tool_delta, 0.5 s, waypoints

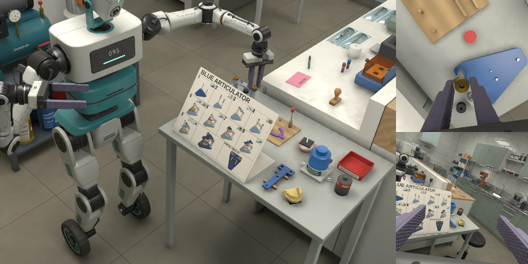R -325 971 1321, 99 7 11, 12 -23 -97, 128. L 318 1265 1856, 0 100 0, -94 0 -34, 29. Base. Camera 2218, 3 64 77, 100 -5 0

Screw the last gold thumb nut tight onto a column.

L500500500500500501471 B500500500
